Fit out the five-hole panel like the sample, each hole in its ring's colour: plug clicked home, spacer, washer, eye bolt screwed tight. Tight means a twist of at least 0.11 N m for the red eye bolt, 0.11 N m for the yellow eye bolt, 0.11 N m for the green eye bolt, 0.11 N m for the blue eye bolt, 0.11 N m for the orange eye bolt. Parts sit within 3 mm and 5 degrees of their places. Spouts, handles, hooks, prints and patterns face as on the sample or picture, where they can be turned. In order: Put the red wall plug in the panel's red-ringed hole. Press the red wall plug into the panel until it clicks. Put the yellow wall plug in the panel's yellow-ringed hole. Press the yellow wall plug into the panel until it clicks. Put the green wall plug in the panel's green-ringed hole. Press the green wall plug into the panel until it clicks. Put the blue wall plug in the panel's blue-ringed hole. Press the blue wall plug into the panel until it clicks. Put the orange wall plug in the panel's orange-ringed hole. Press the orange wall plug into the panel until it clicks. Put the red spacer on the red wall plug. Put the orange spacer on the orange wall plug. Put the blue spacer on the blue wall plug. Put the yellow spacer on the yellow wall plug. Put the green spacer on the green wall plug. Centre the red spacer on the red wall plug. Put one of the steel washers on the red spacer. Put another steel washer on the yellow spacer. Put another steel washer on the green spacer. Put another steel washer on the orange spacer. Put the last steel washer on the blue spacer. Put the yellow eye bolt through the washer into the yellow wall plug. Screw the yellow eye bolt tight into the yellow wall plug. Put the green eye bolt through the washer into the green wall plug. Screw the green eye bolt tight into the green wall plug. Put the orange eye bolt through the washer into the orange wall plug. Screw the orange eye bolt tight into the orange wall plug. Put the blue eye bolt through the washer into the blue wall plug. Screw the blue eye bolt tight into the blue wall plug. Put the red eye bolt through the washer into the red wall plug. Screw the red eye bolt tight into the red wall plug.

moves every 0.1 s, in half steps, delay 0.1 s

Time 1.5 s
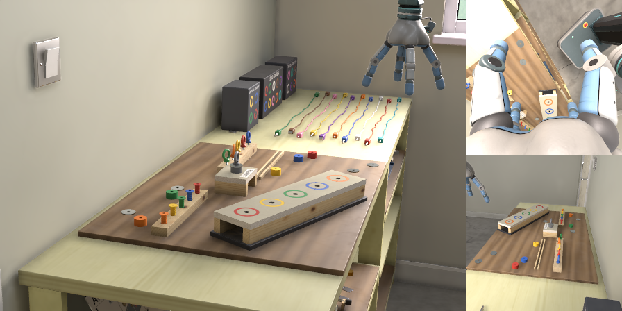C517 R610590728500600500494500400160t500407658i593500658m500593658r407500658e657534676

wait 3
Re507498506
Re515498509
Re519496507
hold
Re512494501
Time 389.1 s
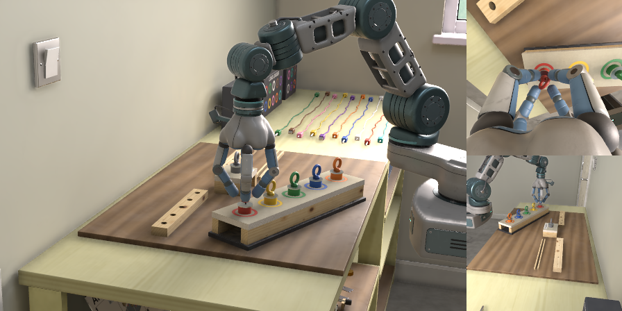C517 R509627618500600500600500500023t500479658i523500658m500521658r476500658e569541652

R500500500500520500500t500505500i500500499m500494499
R500502500500544500500t500505500m500494500
R500502500500572500500t500505500m500494500r501500499
R500500500500594500500t500505500m500495500e501504502
R500500500500606500500t500505500m500494500
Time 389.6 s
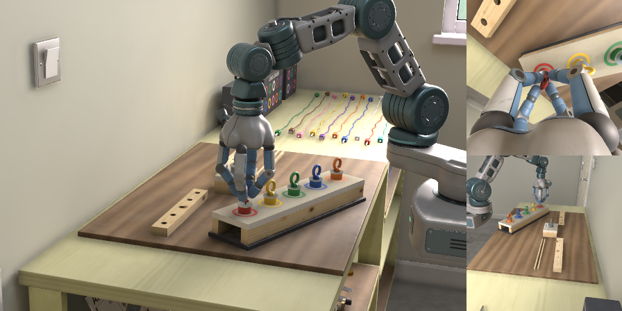C517 R509628618500600500592500460007t500486658i523500658m500512658r477500658e569541652

R500500500500612500500m500499499
R500500500500612500500t500503498i495500498m500493496r506500498
R500500500500612500500t500505496i491500496m500490493r510500495
R500500500500612500500t500507495i488500495m500486492r513500494
R500498500500612500500e500504500
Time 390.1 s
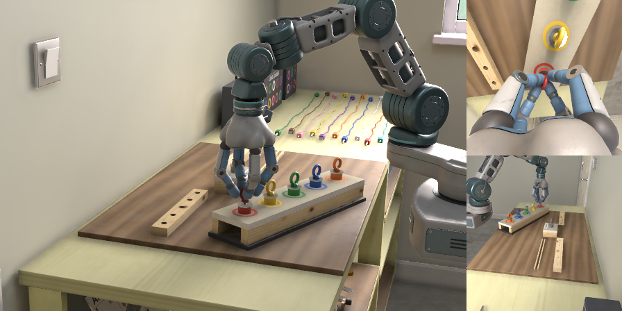C517 R509628618500600500513500401001t500490657i521500656m500510657r480500657e569541651

R500498500500612500500m500488494
R500498500500612500500t500505497m500489494
R498498501500612500500
R498498501500612500500
R500498500500612500500
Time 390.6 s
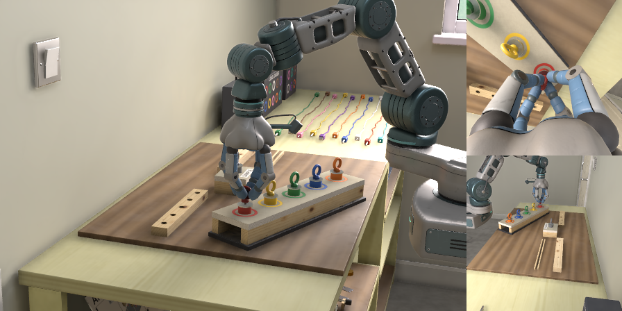C517 R509628618500600500421500439000t500490656i520500656m500509657r480500656e569540651

R501498502500612500500
R501498502498610501500e499502503
R500498500498610501500
R501498502500612500500
R500498500500612500500
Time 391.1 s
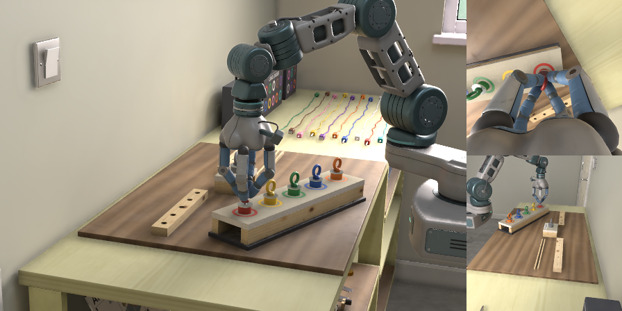C517 R509628618500600500407500537000t500490656i520500656m500509657r480500656e569540651

R500498500500612500500
R501498502500612500500
R500498500500612500500e501502502
R500498500500612500500
R501498502498612501500
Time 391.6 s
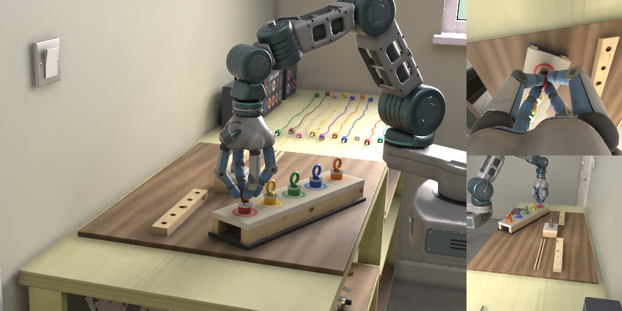C517 R509628618501600500485500599000t500490656i520500656m500509657r480500656e568540651

R500498500501612502500
R500498500500602500500
R500498500500584500500
R500496500500558500500
R500498500500526500500
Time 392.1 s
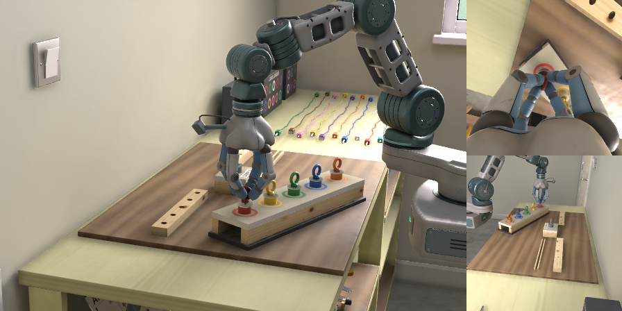C517 R509628618500600500568500573000t500490656i520500656m500509657r480500656e568539650

Rt500504498i492500496m500492495r509500496
R500496500501500502500t500502499i494500497m500493496r507500497
hold
hold
R500498500
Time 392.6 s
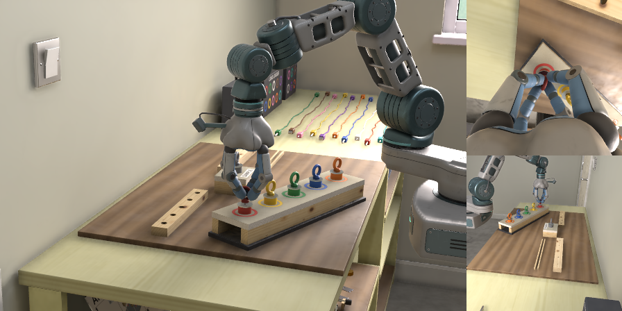C517 R509628618500600500573500569001t500489656i520500656m500509657r480500657e568538650

hold
hold
R501496502
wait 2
R500496500500498500500i495500498m500495498r505500498
R500496500500492500500t500501499i498500499m500498499r502500499
R500496500500474500500t500499500i501500500m500501500r499500500
R501496502500452500500t500496500i503500500m500503500r497500500
R501498502500422500500t500495500i505500500m500505500r495500500e503508505
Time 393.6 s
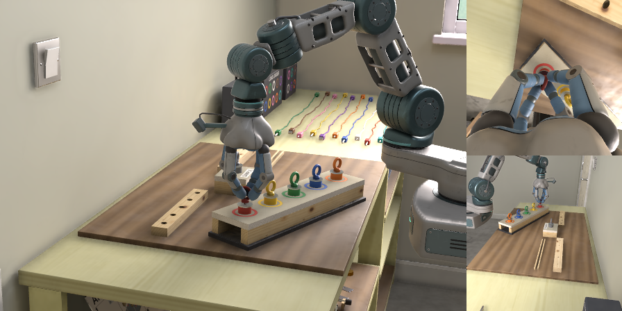C517 R508628618500600500563500578003t500488657i521500657m500510657r478500657e569538650

R502500499500400500500t500483500i513500500m500518500r487500500
R503500501500390500500t500486501i514500500m500516500r487500500
R500500500500388500500i508500501r493500500
R500500500500388500500i499500501r502500500
R500500500500390500500i493500500r506500500
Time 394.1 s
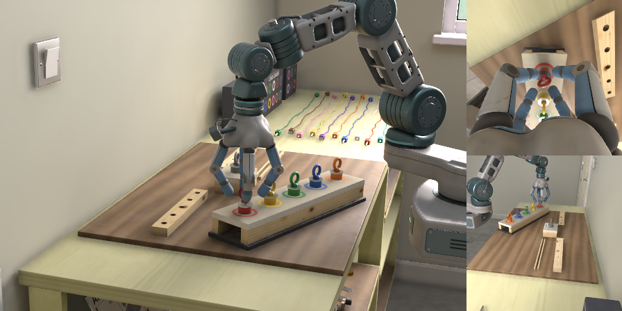C517 R509627618500600500474500596035t500472657i535500657m500527657r466500657e569539651

R500500500500390500500i494500500
R500500500500388500500
R501500502500388500500
R501500502502388499500e501510502
R500500500502388499500
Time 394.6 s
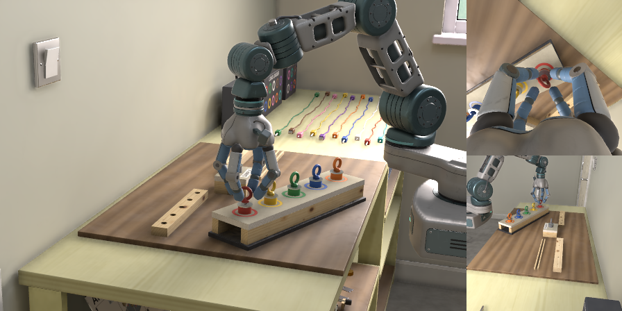C517 R509627618500600500403500526037t500472657i528500657m500528657r472500657e569540651

R500500500500390500500
R499500498500390500500
R500500500500388500500
R500500500500388500500
R500500500500388500500
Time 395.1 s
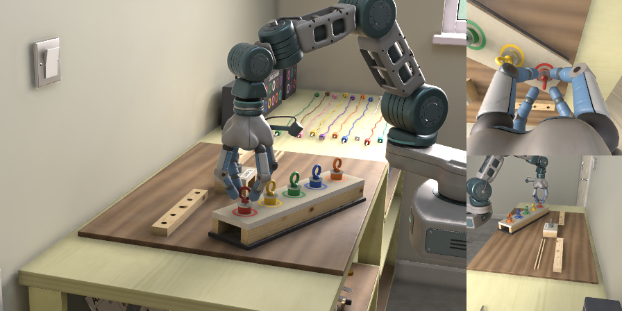C517 R509628618500600500429500430037t500472657i528500657m500528657r472500657e569540652

R500500500500390500500
R500500500500390500500
R500498500500388500500e501508502
R500498500500388500500
R500500500500388500500
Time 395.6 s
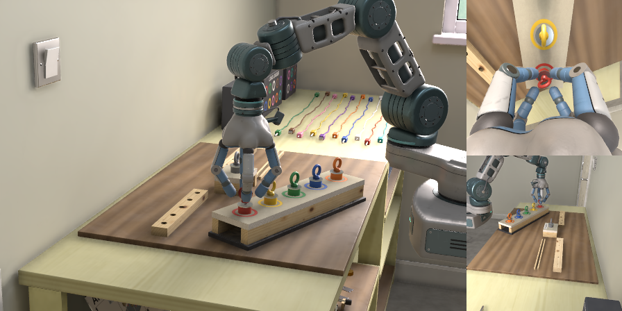C517 R509627618500600500524500403037t500472657i528500657m500528657r472500657e569541652

R500500500500388500500
R500500500500388500500
R500500500501390502500
R500500500501390502500
R502500499500392500500t500505500i495500500m500495500r504500500
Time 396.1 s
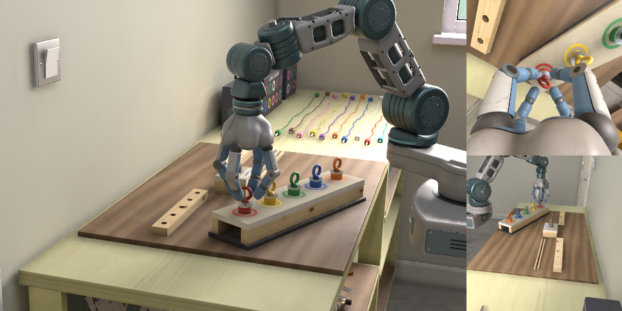C517 R509628618500600500596500472037t500472657i528500657m500528657r472500657e569541651

R500500500500410500500e501506502
R500500500500436500500t500505500r504500500
R501500502500466500500t500505500i495500500m500495500r504500500
R500500500500490500500t500505500i495500500m500495500r504500500
R500500500500502500500t500505500i495500500r504500500
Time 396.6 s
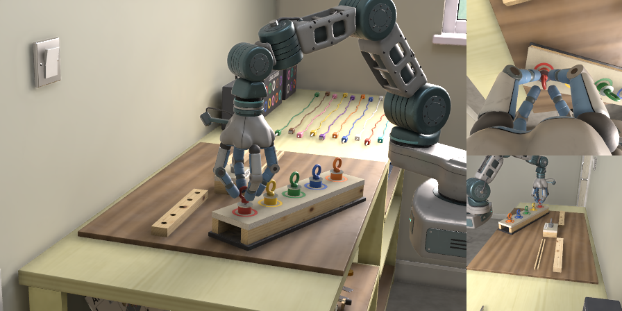C517 R509628618500600500595500532025t500479658i522500657m500522657r477500657e569542652

R500500500500510500500t500505500i495500500m500495500r504500500
R501500502500530500500t500500499i495500500m500495500r504500500
R501500502500556500500t500500499i495500500m500500499r504500500
R500500500500584500500i495500500m500501500r505500500
R500500500500602500500i495500500
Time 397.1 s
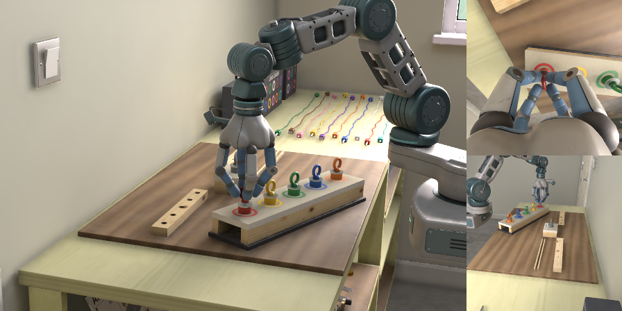C517 R509628618500600500600500502019t500480658i515500657m500518658r482500657e569541652

R500500500500610500500i495500500r505500500
R500500500500612500500i499500500r505500500e501504502
R500500500500612500500r505500500
R500500500500612500500i497500499m500498499r501500500
R500500500500612500500t500504498i492500496m500493497r504500497
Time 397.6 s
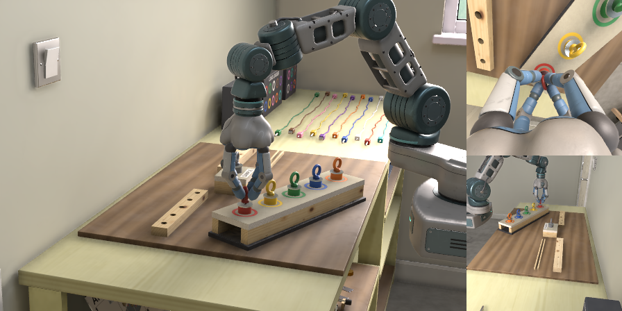C517 R509628618500600500553500415021t500480658i513500658m500520658r487500658e569541652

R500500500500612500500t500507497i488500494m500488495r508500495
R500500500500612500500t500509496i486500493m500486493r511500493
R500500500500612500500i487500493r510500494
R498498501500612500500i488500494m500487494e501502502
R498498501500612500500t500507497r509500495
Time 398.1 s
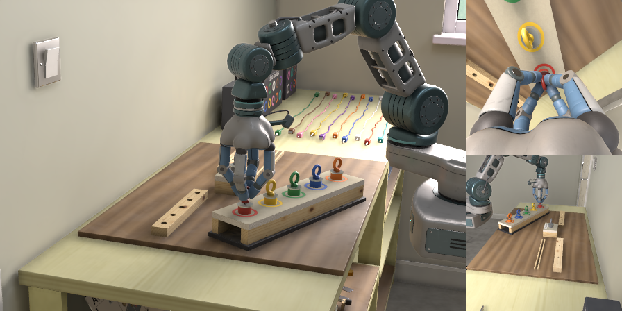C517 R509628618500600500454500411018t500481657i510500657m500518657r489500656e569541651

R498498501500612500500
R498498501500612500500
R499498503500612500500
R499498503500612500500
R499498503500612500500e502504504
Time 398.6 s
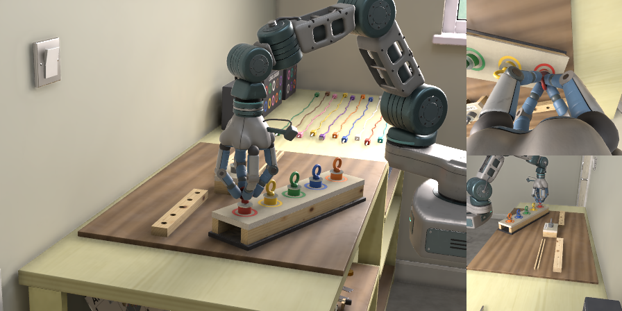C517 R509628618500600500400500495018t500481657i510500657m500518657r489500656e569540651

R501498502500612500500
R501498502500612500500
R501500502500612500500
R502498504500612500500
R502498504500610500500
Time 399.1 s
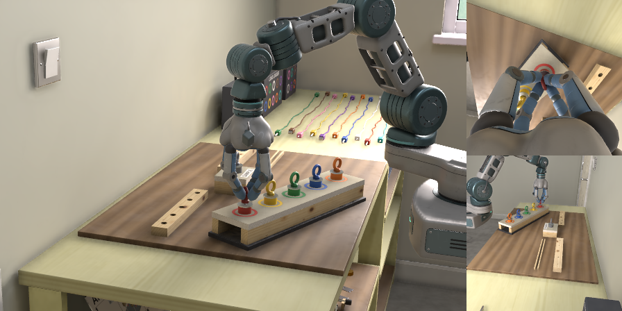C517 R509628618500600500445500584018t500481657i510500657m500518657r489500656e569540651

R501500502500610500500
R501498502500612500500
R501498502502612499500e499502498
R503498501502608499500
R503498501500594500500
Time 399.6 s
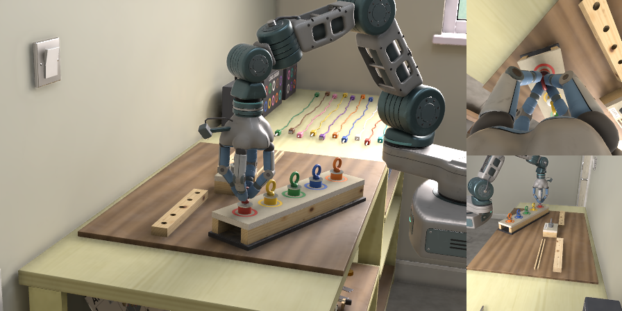C517 R508628618500600500544500590018t500481657i510500657m500518657r489500656e568539651

R503498501500574500500
R503498501500540500500
R503498501500514500500
hold
hold
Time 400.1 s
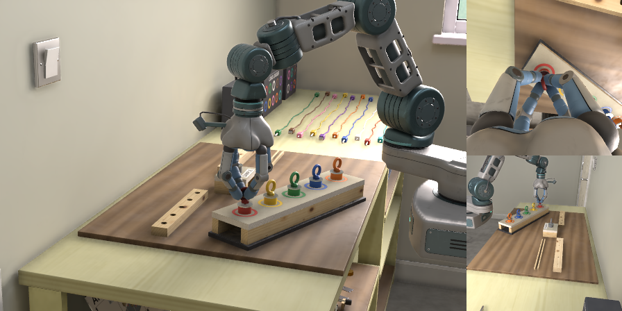C517 R508628618500600500579500562018t500481657i510500657m500518657r489500656e569539651

R503498501500496500500t500506497i492500496m501491496r506500497
R503498501500492500500t500502499i497500499m500497499r502500499
R503498501500476500500t500499500i501500500m500501500r499500500
R503498501500456500500t500497500i503500500m500503500r497500500
R503500501500426500500t500495500i505500500m500505500r495500500
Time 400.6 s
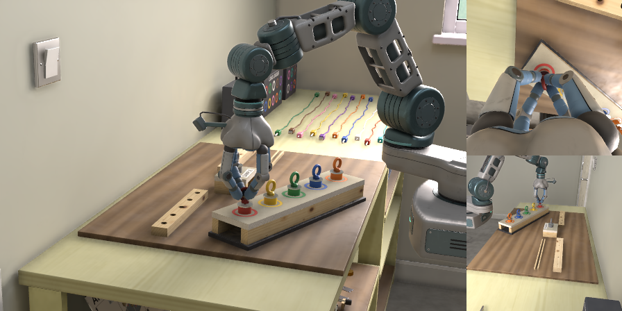C517 R509628618500600500571500571021t500480657i512500658m500519658r487500657e569539651

R500500500500402500500t500489500i518500499m500511500r485500500
R500500500500390500500t500492500i520500498m500508500r483500499e499508503
R500500500500388500500t500497500i519500497m500505500r485500499
R500500500500388500500i506500500r495500500
R499500498500388500500i498500501r501500501
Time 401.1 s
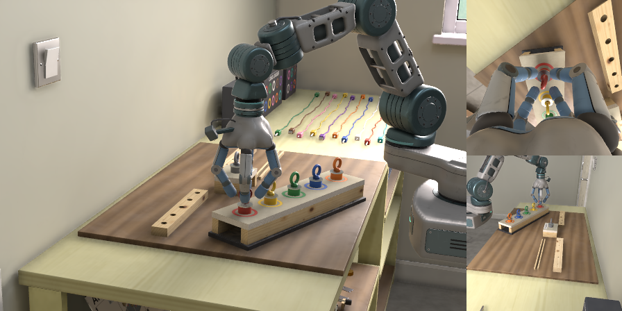C517 R509628619500600500486500599039t500471657i532500656m500528658r469500656e569539651

R500500500500390500500
R501500502500390500500
R500500500502388499500
R499500498502388499500e500508500
R500500500500388500500
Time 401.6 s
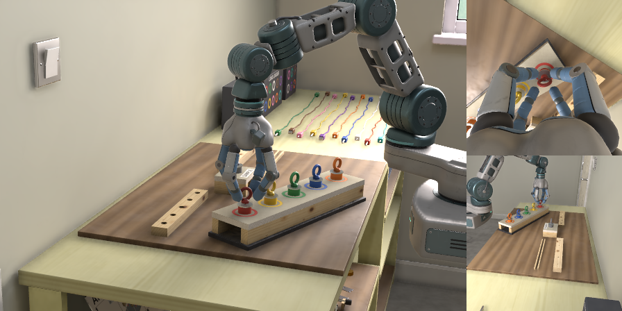C517 R509628618500600500407500538037t500472657i529500658m500528658r472500658e569540651

R501498502500388500500
R500500500500390500500
R499500498500390500500
R500500500500388500500
R500500500500388500500
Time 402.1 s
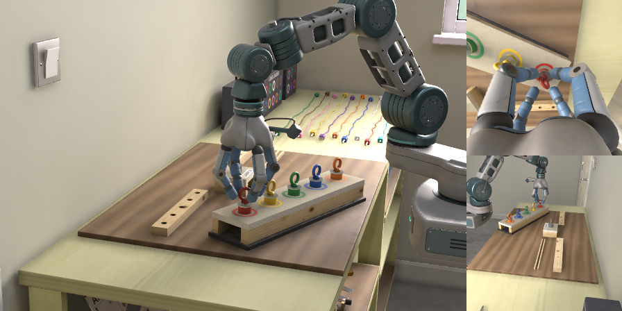C517 R509628618500600500421500439037t500472657i528500658m500528658r472500658e569540651

R500500500500388500500e498508501
R500500500500388500500
R501500502500390500500
R500500500500390500500
R500500500500388500500
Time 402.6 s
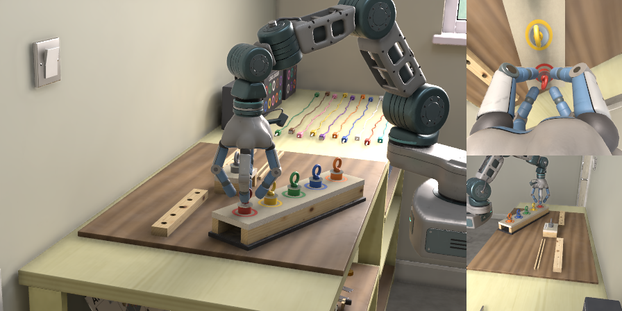C517 R509628618500600500512500401037t500472657i528500658m500528658r472500658e569541652

R500498500501388502500
R502498499501388502500
R502500499500388500500e503506503
R500502500500390500500
R498500501500394500500t500504500i495500500m500495500r505500500
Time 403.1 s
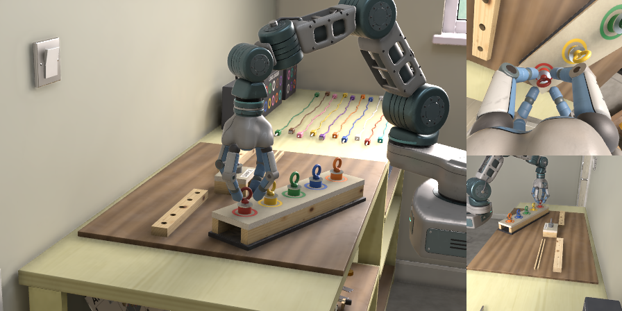C517 R509628618500600500592500461037t500472657i528500658m500528658r472500658e569542652

R500500500500416500500
R500500500500444500500t500505500i495500500m500495500r505500500
R501500502500472500500t500505500i495500500m500495500r505500500
Rt500505500i495500500m500495500r505500500
R500500500500502500500t500499500i495500500m500495500r505500500
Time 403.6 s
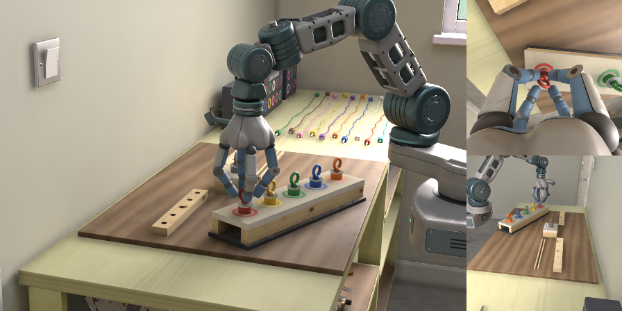C517 R509628618500600500599500516027t500477658i522500658m500523658r478500658e569542652

R500500500500508500500t500499500i495500500m500500499r505500500
R500500500500520500500i495500500m500500499r505500500
R500500500500540500500i495500500r505500500
R500500500500570500500i495500500r506500500
R500500500500598500500i494500500r506500500
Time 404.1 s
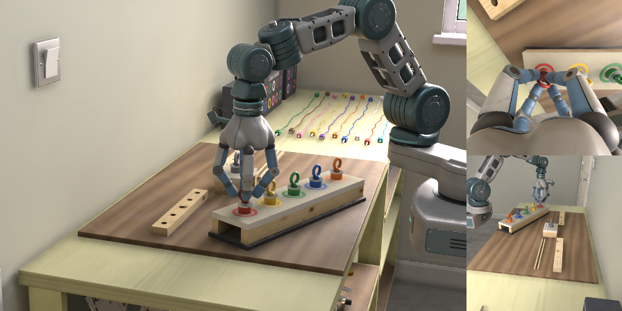C517 R509628618500600500600500493027t500476658i515500658m500522658r485500658e569541652

R500500500500610500500i494500500r506500500e501504502
R500500500500612500500t500503499i497500498m500497499r504500498
R500500500500612500500t500506498i493500495m500492497r507500495
R500500500500612500500t500508497i490500493m500488495r511500493
R500500500500612500500t500507497i489500494m500489495r512500493
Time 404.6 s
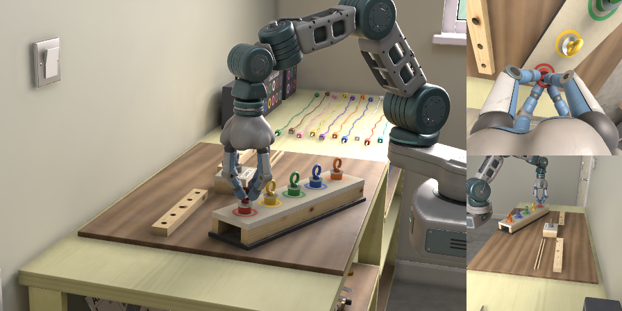C517 R509628618500600500547500411021t500480657i511500657m500520657r488500657e569541652

R498498501500612500500i490500494
R498498501500610500500
R501498502500610500500e501504502
R501498502500612500500r510500494
R501498502500612500500
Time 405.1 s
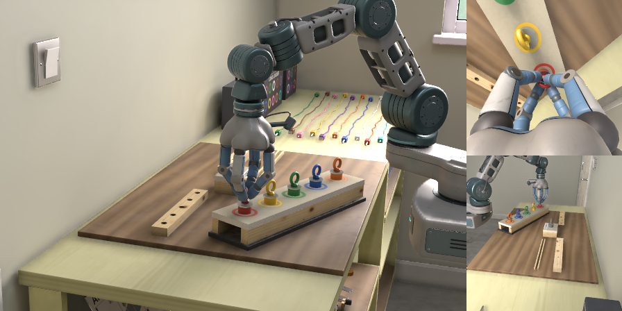C517 R509628618500600500448500415019t500481656i511500656m500519656r489500657e569541652

R501498502500612500500
R501498502500612500500
R501498502499612498500
R501498502499612498500
R501498502500612500500
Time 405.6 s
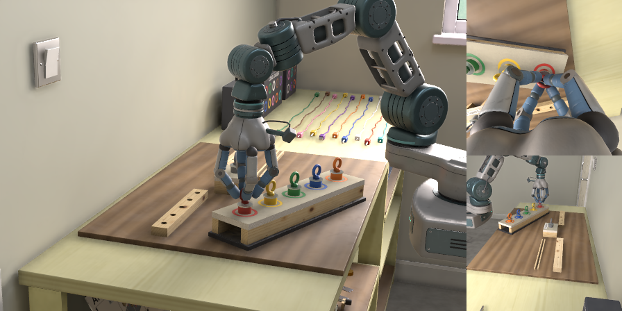C517 R509628618500600500400500502019t500481656i511500656m500519656r489500657e569540651

R501498502500612500500e503500503
R501498502500612500500
R501496502500612500500
R501498502500612500500
R501498502500612500500
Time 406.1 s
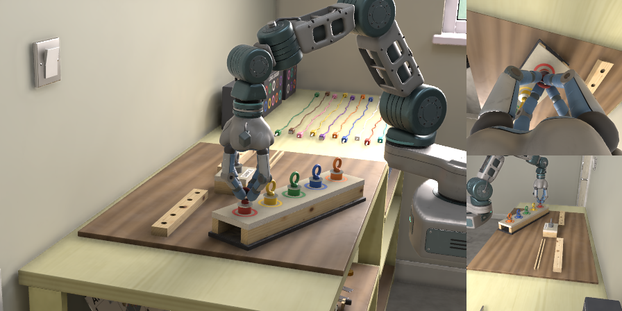C517 R508628618500600500452500588019t500481656i511500656m500519656r489500657e569539651

R503498501500612500500e503502503
R503498501500612500500
R501498502500610500500
R500498500500606500500
R502496499500584500500
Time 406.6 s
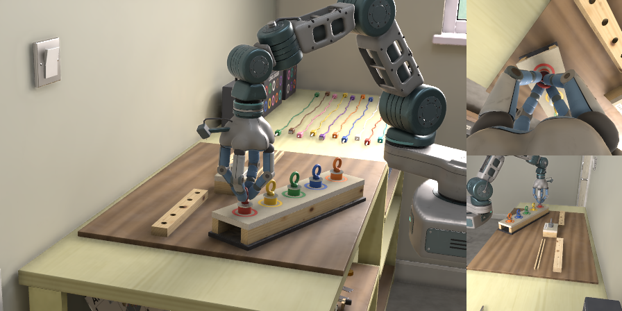C517 R509629618500600500550500586019t500481656i511500656m500519656r489500657e568539651

R500496500500556500500
R500498500500528500500
hold
Ri491500495r509500495
hold
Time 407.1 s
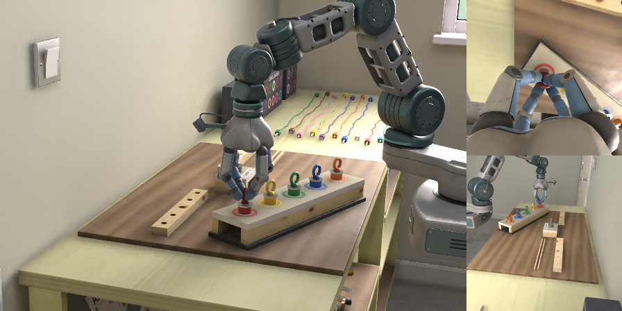C517 R509629618500600500578500563019t500481656i511500656m500519656r489500657e568539651

Rt500504498i493500496m500492496r507500496
R500496500500498500500t500501499i498500499m500497499r502500499
R500496500500492500500t500499500i501500500m500501500r499500500
R500498500500470500500t500497500i503500500m500503500r497500500
R502498499500442500500t500495500i505500500m500505500r495500500
R502500499500416500500t500490500i517500500m500510500r483500499
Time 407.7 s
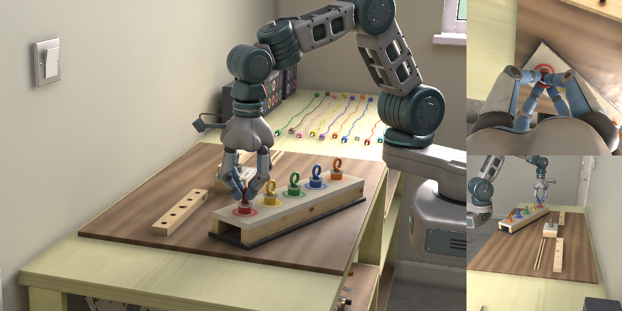C517 R509628618500600500567500575024t500478657i513500656m500521657r487500657e568539650

R500500500500398500500t500490500i514500500m500510500r485500500
R501500502500390500500t500495501i511500501m500505501r489500501e505508506
R501500502500388500500t500501501m500500501r496500501
R501500502500390500500
R499500498499390498500t500503500
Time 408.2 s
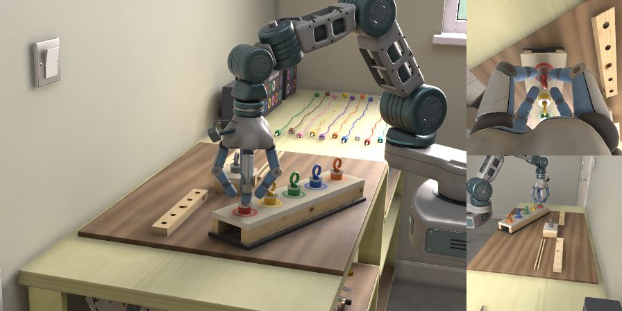C517 R509628619500600500477500597040t500470657i527500657m500529658r472500658e569540651

R499500498499388498500
R500500500500388500500
R500500500500388500500
R500500500500388500500
R500500500500390500500
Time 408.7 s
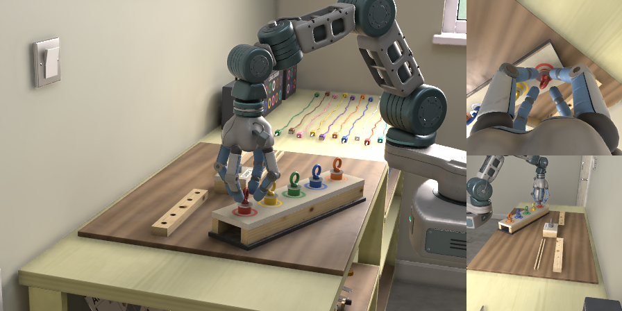C517 R509628618500600500404500529037t500472657i528500657m500528658r472500658e569540651

R500500500500390500500e504508505
R500500500500388500500
R501500502500388500500
R500500500500388500500
R500500500500388500500
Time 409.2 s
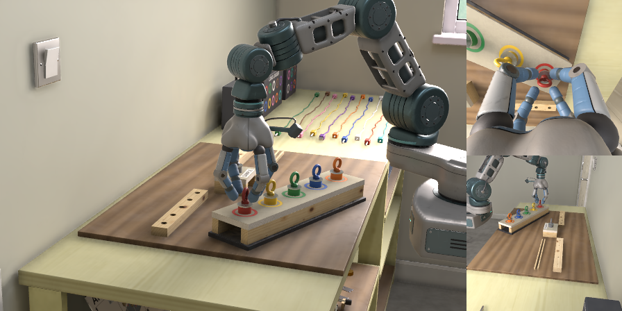C517 R509628618500600500434500425037t500472657i528500657m500528658r472500658e569541652

R500500500500390500500
R500500500500390500500
R500500500500388500500
R500498500500388500500
R500498500501388502500e505506502
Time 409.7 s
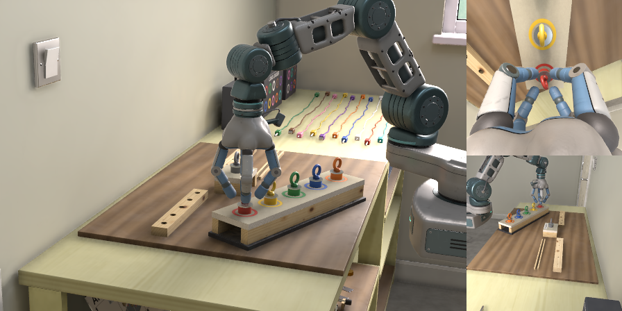C517 R509628618501600500521500402037t500472657i528500657m500528658r472500658e569541652

R500500500501388502500
R503500501500390500500
R500500500500390500500
R500500500500388500500
R500500500500392500500t500505500i495500500m500494500r505500500
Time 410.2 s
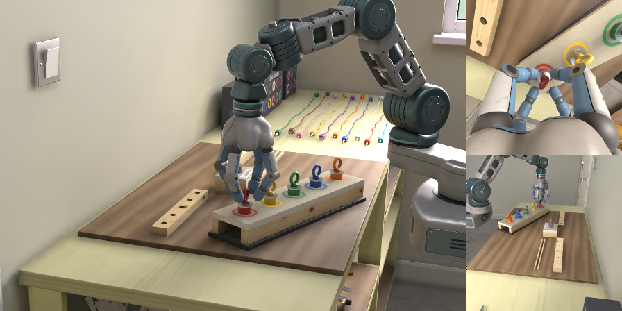C517 R509628618500600500595500469037t500472657i528500657m500528658r472500658e569542652

R500500500500408500500
R500500500500428500500i495500500r506500500
R500498500500460500500t500505500i495500500m500494500r506500500
Rt500505500i495500500m500494500r506500500
Rt500505500i495500500m500494500r506500500
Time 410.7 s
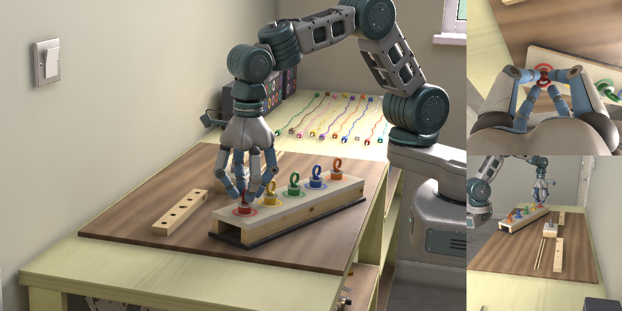C517 R509628618500600500595499532024t500478657i522500657m500521658r479500658e569541651

R500500500500506500500t500505500i495500500m500494500r506500500
R500500500500518500500t500505500i495500500m500494500r503500500
R500500500500536500500t500505500i499500500m500494500r500500499e501506502
R500500500500568500500t500505500m500496500r500500499
R500502500500596500500t500502499i494500497m500495497r508500497
